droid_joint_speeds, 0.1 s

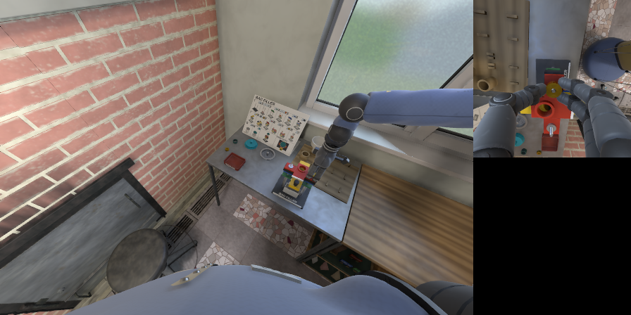R joints 104 59 -120 124 -71 -5 4, 591 -360 1014, 0 0 -100, -85 53 0, 18, tips 0 -21 176, 15 20 178, -15 20 178. Torso joints 857. Base. Head 2 50. Camera 133 -6 1669, 64 3 -77, 4 -100 -1

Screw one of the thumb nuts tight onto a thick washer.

[-0.10, 0.04, 0.15, -0.05, -0.07, 0.10, 1.71, 0.98, 0.000, 0.000, 0.000, 0.000, 0.000, 0.000, 0.000, 0.000, 0.000, -0.005, 0.000, 0.000, 0.00, 0.00, 0.00]
